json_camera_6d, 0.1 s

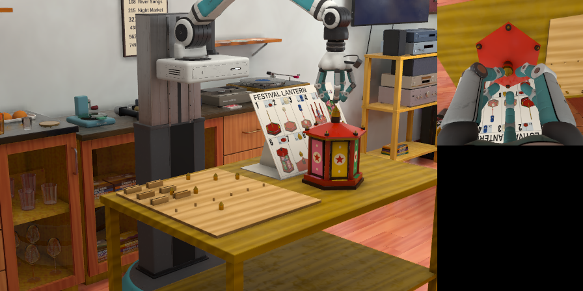R 373 -156 1970, 1 97 24, -94 -7 33, 43, tips 0 -29 147, 28 -9 147, 18 24 147, -17 23 147, -28 -9 147. Base. Camera 605, 0 -97 -24
{"arm": {"position": [0.373, -0.156, 1.970], "rotation": [-0.335, 0.225, -0.915, -0.942, -0.070, 0.328], "gripper": 0.043, "thumb": [0.000, -0.029, 0.147], "index": [0.028, -0.009, 0.147], "middle": [0.018, 0.024, 0.147], "ring": [-0.017, 0.023, 0.147], "little": [-0.028, -0.009, 0.147]}, "base": [0.000, 0.000, 0.000]}

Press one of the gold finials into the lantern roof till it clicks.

{"arm": {"position": [0.345, -0.167, 1.968], "rotation": [-0.202, 0.232, -0.952, -0.979, -0.042, 0.197], "gripper": 0.043, "thumb": [0.000, -0.029, 0.147], "index": [0.028, -0.009, 0.147], "middle": [0.018, 0.024, 0.147], "ring": [-0.017, 0.023, 0.147], "little": [-0.027, -0.009, 0.147]}, "base": [0.000, 0.000, 0.000]}
